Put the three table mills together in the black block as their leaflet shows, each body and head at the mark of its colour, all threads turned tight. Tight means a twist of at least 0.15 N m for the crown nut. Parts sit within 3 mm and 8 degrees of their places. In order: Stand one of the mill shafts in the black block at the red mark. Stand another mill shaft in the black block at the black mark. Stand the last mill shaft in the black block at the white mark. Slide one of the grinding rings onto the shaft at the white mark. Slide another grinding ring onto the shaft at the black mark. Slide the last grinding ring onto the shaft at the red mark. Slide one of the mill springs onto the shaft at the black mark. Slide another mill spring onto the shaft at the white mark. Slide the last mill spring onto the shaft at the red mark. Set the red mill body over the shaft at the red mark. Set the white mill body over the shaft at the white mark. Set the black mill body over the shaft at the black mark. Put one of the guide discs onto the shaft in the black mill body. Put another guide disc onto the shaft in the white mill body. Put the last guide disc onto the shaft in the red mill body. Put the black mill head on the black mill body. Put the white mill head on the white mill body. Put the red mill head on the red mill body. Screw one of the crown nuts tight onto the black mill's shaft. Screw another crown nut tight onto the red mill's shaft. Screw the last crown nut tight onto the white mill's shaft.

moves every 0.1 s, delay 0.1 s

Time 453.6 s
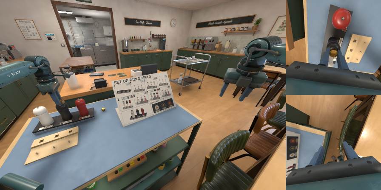C531 R604556344509599515582501443062e616516263 L383575358500600499534499406024e381529284

L500499500501553500500
L500499501501553500500
L500499501501552500500
L500499501502552500500e499498498
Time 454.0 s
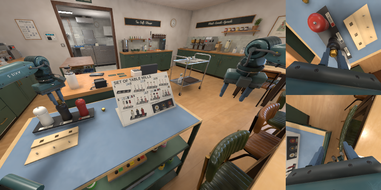C531 R604556343509599515582501443062e616516263 L383575358500600499458499409024e381530284

L501499500502553500500
L501499500501542500500
L500500500500522500500
hold
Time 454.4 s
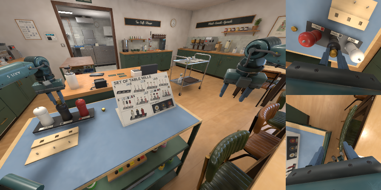C531 R604556343509599515582501443062e616516263 L383575359500600500412500452024e381530284

hold
L500500500500501500510
hold
hold
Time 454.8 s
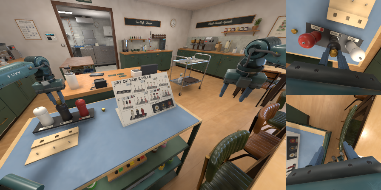C531 R604556343509599515582501443062e616516263 L383575359500600500411500454030e381530284

L500500500
L500498500
L500490500
L501479500
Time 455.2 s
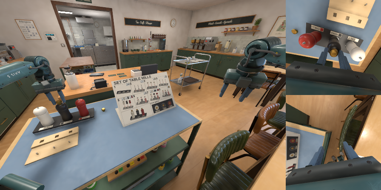C531 R604556343509599515582501443062e616516263 L383574359500600500411500454034e381530284

L506465503
L512457507500500500503
L525462515
L536475521
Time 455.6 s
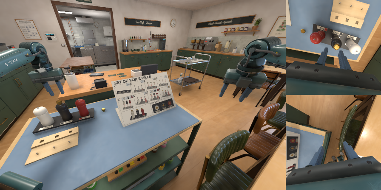C531 R604556344509599515582501443062e616516263 L387559361500600500411500454037e384525287

L543493526e526487523
L545508527500499500500
L543519527
L542525525500499500503
